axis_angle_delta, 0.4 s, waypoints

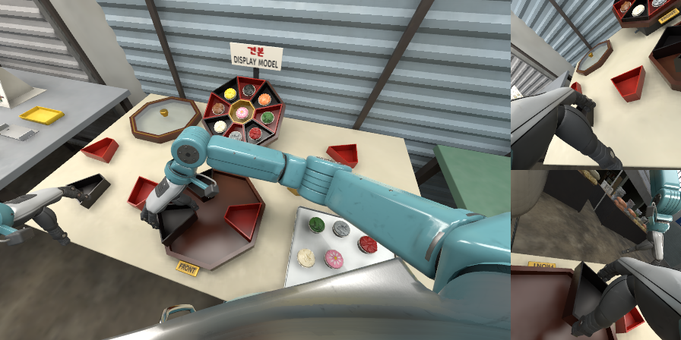R 366 147 83, 0 0 -100, -26 97 0, 87, tips 16 -4 125, 21 98 125, 4 98 125. L 407 391 102, 0 0 -100, -100 5 0, 96, tips 15 12 123, 21 -106 124, 4 -106 125. Base. Head -13 53. Camera 131 -17 534, 59 -13 -79, -22 -98 0

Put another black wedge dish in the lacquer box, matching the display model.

right position: 0.0 0.0 -2.1; gripper: 7.2; thumb: 0.1 3.2 0.1; index: -0.1 -2.2 0.1; middle: 0.0 -1.0 0.0
left position: 0.0 0.0 0.0
